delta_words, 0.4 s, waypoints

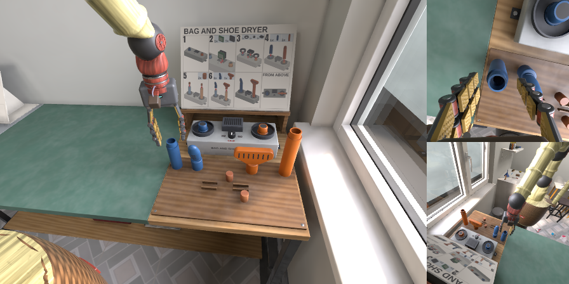R -157 399 496, 0 100 -1, 99 0 14, 62. Base. Camera 517, -3 66 75, 100 5 0

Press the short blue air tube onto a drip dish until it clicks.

R down 48 tipaway 0 B501500500
